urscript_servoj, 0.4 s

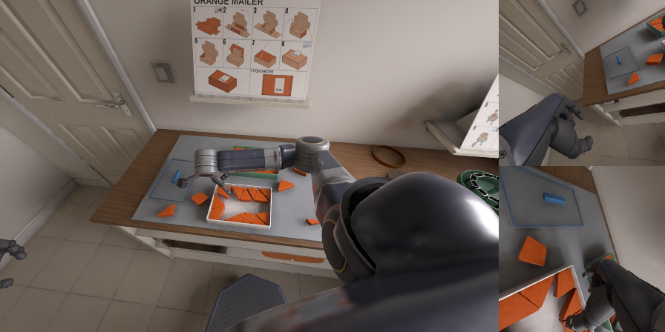R joints 26 67 -92 93 39 -95 64, 483 -121 100, -24 -27 -93, 97 -10 -22, 54, tips 15 0 124, 15 93 126, 6 43 74, -10 40 66, -21 39 60. L joints 104 85 -78 117 89 -66 3, 382 381 264, 0 0 -100, -99 17 0, 21, tips 15 -22 124, 15 -72 125, 6 -43 74, -10 -40 66, -21 -39 59. Torso joints 663. Base. Head -27 50. Camera 102 -34 670, 57 -30 -77, -46 -89 0
servoj([0.4613, 1.1769, -1.6010, 1.6182, 0.6861, -1.6643, 1.1210]) # right
rq_move(113) # right
set_thumb([0.015, 0.000, 0.124]) # right
set_index([0.015, 0.093, 0.126]) # right
set_middle([0.006, 0.043, 0.074]) # right
set_ring([-0.010, 0.040, 0.066]) # right
set_little([-0.021, 0.039, 0.060]) # right
servoj([1.8142, 1.4846, -1.3527, 2.0373, 1.5569, -1.1576, 0.0460]) # left
rq_move(199) # left
set_thumb([0.015, -0.022, 0.124]) # left
set_index([0.015, -0.072, 0.125]) # left
set_middle([0.006, -0.043, 0.074]) # left
set_ring([-0.010, -0.040, 0.066]) # left
set_little([-0.021, -0.039, 0.059]) # left
set_torso([0.663])
set_base([0.000, 0.000, 0.0000])
set_head([-0.4763, 0.8718])

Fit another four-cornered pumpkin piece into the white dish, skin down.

servoj([0.3400, 1.1521, -1.5128, 1.4801, 0.6596, -1.7510, 1.3578]) # right
set_index([0.015, 0.094, 0.126]) # right
servoj([1.8145, 1.4855, -1.3507, 2.0372, 1.5592, -1.1589, 0.0457]) # left
rq_move(200) # left
set_ring([-0.010, -0.040, 0.065]) # left
set_little([-0.021, -0.039, 0.060]) # left
set_base([0.000, 0.000, 0.0001])
